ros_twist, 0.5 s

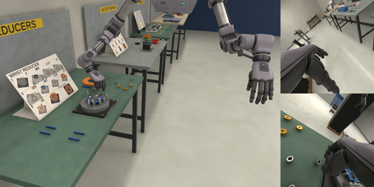R 307 -424 62, 0 0 -100, 18 98 0, 12, tips 15 27 124, 22 65 126, 5 43 74, -11 40 66, -27 38 59. L 593 425 300, 0 0 -100, -100 0 0, 96, tips 15 12 123, 26 -105 124, 5 -106 125, -16 -106 122, -40 -102 103. Base. Camera 1467 150 692, -86 -21 -46, -25 97 3

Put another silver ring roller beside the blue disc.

right_twist: {linear: {x: -0.016, y: 0.003, z: -0.031}, angular: {x: -0.01, y: 0.00, z: -0.01}}
right_gripper: {position: 0.013}
right_thumb: {thumb_x: 0.000, thumb_y: 0.000, thumb_z: 0.000}
right_index: {index_x: 0.000, index_y: 0.000, index_z: 0.000}
right_middle: {middle_x: 0.000, middle_y: 0.000, middle_z: 0.000}
right_ring: {ring_x: 0.000, ring_y: 0.000, ring_z: 0.000}
right_little: {little_x: 0.000, little_y: 0.000, little_z: 0.000}
left_twist: {linear: {x: 0.000, y: 0.000, z: 0.000}, angular: {x: 0.00, y: 0.00, z: 0.00}}
left_gripper: {position: 0.096}
left_thumb: {thumb_x: 0.000, thumb_y: 0.000, thumb_z: 0.000}
left_index: {index_x: 0.000, index_y: 0.000, index_z: 0.000}
left_middle: {middle_x: 0.000, middle_y: 0.000, middle_z: 0.000}
left_ring: {ring_x: 0.000, ring_y: 0.000, ring_z: 0.000}
left_little: {little_x: 0.000, little_y: 0.000, little_z: 0.000}
cmd_vel: {linear: {x: 0.000, y: 0.000}, angular: {z: 0.000}}
